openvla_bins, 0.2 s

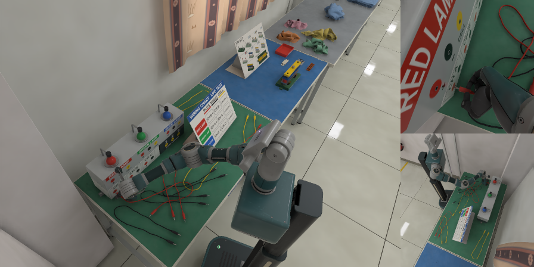R -410 321 1304, -72 53 45, 49 -8 87, 1, tips 17 35 106, 19 56 108, 7 45 62, -10 43 56, -22 42 51. Base. Camera 1249, 5 -65 -76

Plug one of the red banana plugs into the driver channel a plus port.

126 127 129 128 128 128 0 128 128 128 128 128 128 128 128 128 128 128 128 128 128 128 128 128 128
